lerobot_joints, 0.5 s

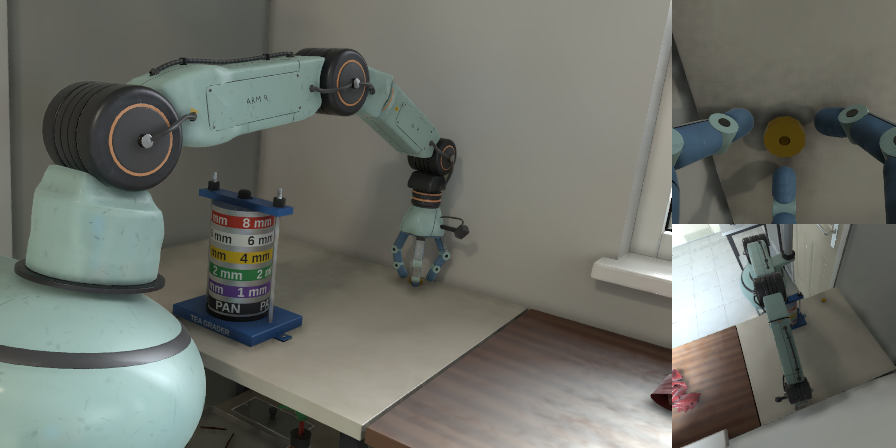R joints 13 63 45 2 62 -151, 642 -150 771, 1 0 -100, -74 67 -1, 47, tips 0 -32 146, 28 16 146, -27 16 146. Torso joints 227. Base. Camera -576 -576 1168, 87 44 -23, 47 -88 10
{"j1.pos": 12.6, "j2.pos": 62.6, "j3.pos": 45.3, "j4.pos": 2.4, "j5.pos": 62.1, "j6.pos": -151.4, "grip.pos": 33, "thumb_x.pos": 0.0, "thumb_y.pos": -31.8, "thumb_z.pos": 146.3, "index_x.pos": 27.7, "index_y.pos": 15.7, "index_z.pos": 146.3, "middle_x.pos": -26.9, "middle_y.pos": 15.7, "middle_z.pos": 146.1, "t1.pos": 226.8, "forward.pos": 0.0, "left.pos": 0.0, "turn_left.pos": 0.0}

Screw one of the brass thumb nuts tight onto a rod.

{"j1.pos": 12.5, "j2.pos": 63.2, "j3.pos": 45.2, "j4.pos": 2.4, "j5.pos": 61.6, "j6.pos": -151.4, "grip.pos": 27, "thumb_x.pos": 0.0, "thumb_y.pos": -27.8, "thumb_z.pos": 146.3, "index_x.pos": 23.7, "index_y.pos": 13.7, "index_z.pos": 146.2, "middle_x.pos": -23.9, "middle_y.pos": 13.7, "middle_z.pos": 146.1, "t1.pos": 226.8, "forward.pos": -0.1, "left.pos": 0.0, "turn_left.pos": 0.0}
